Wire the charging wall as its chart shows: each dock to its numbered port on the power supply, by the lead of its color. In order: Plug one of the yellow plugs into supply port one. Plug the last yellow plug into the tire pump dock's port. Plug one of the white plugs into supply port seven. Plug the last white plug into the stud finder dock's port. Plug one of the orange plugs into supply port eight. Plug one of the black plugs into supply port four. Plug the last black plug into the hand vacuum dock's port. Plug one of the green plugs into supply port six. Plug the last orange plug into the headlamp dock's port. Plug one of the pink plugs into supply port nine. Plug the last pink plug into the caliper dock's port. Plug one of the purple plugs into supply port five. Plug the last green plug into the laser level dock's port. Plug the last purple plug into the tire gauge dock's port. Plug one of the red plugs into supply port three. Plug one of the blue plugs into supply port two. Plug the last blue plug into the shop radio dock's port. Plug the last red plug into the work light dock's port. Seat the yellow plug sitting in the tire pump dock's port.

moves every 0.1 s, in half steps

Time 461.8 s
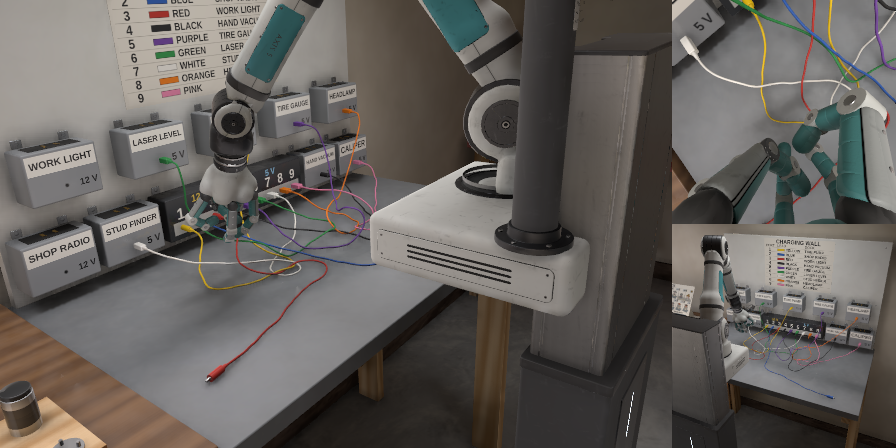C521 R439601507479594526577532446029t500528599i525492608m512517647r488516646l475492609e518466471

B501530500
B501515500
hold
hold
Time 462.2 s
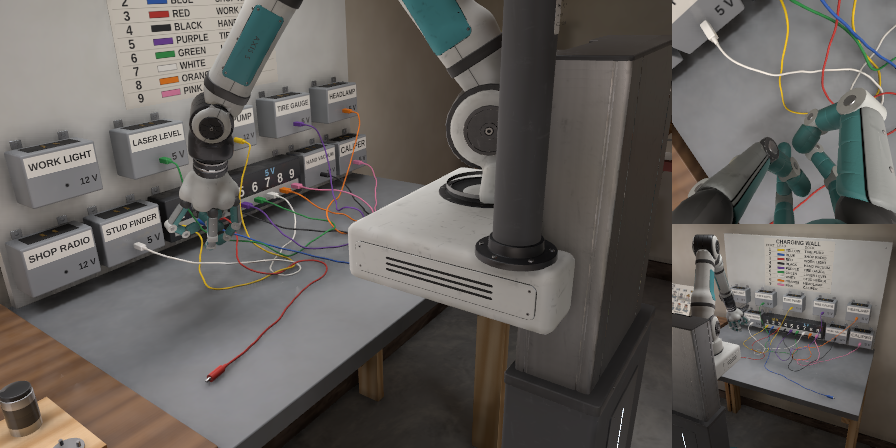C521 R434601501479594526577532446029t500528600i525492608m512517647r488516646l475492609e512466465

hold
hold
hold
hold
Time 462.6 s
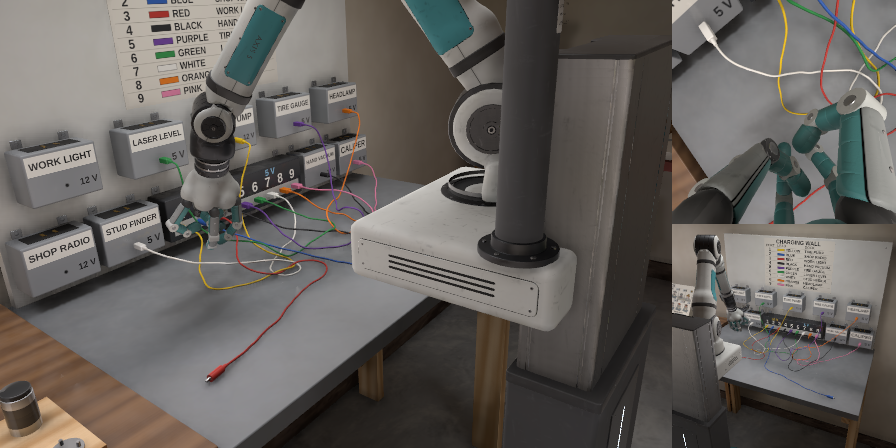C521 R434601501479594526577532446029t500528599i525492608m512517647r488516646l475492609e512466465

hold
R505498504
R518498521502506501500
R535498539503514499500
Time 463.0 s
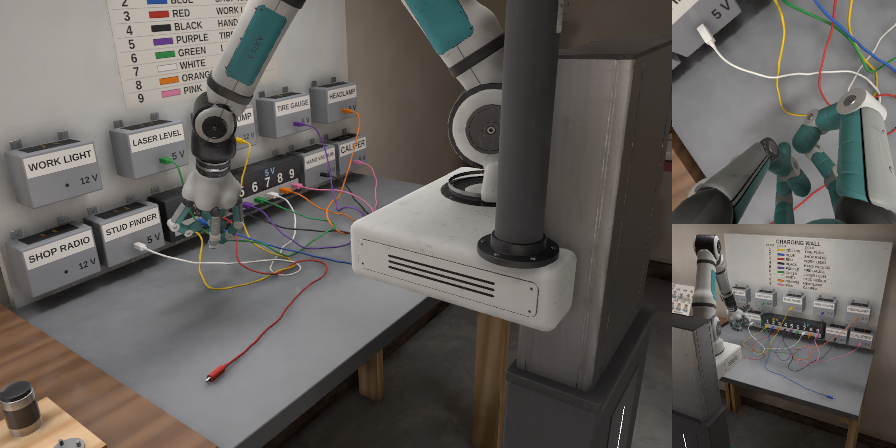C521 R435601503480594527576533444029t500528599i525492608m512517647r488516646l475492609e513466466

R554498558503520499500
R567498571504524499500
R574498575506528500500
R576498574507528498500
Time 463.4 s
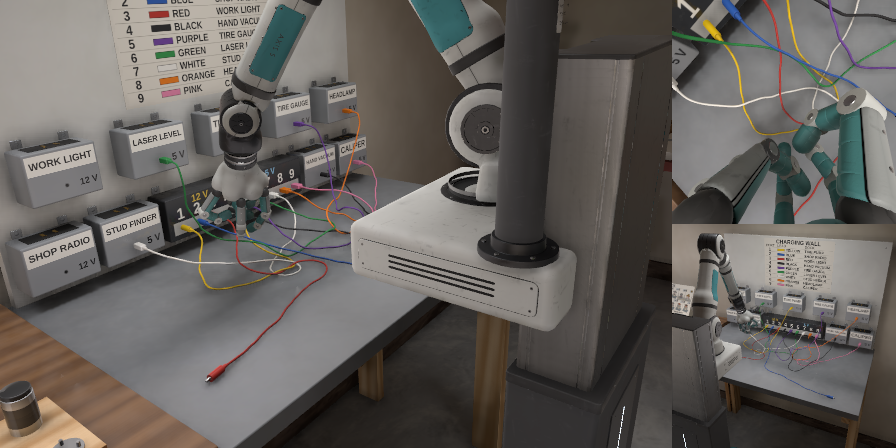C521 R447601516485594532567533434029t500528600i525492608m512516647r488516646l475492609e517464470

R578498570505528497500
R580498571506530500500
R582500572506530500500
R580498571506528500500
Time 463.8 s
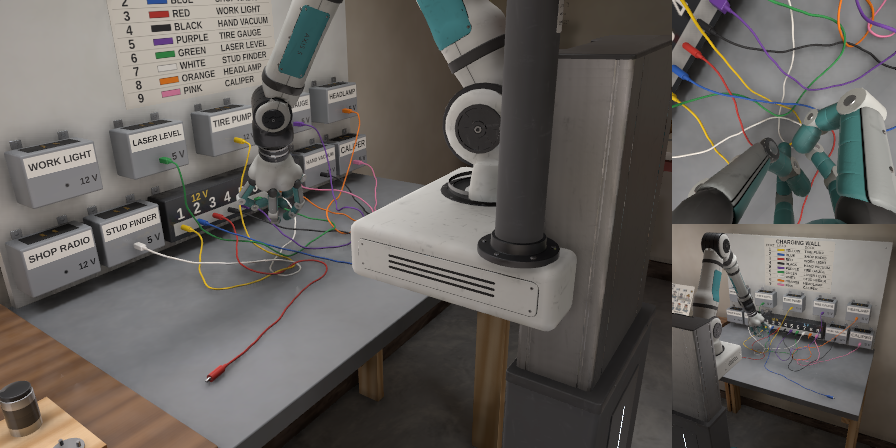C521 R466601534494592539549536421029t500528599i525492608m512516647r488516646l475492609e522463475

R580498571506528500500
R580498569508530501500
R580498569508530501500
R580498571508530501500
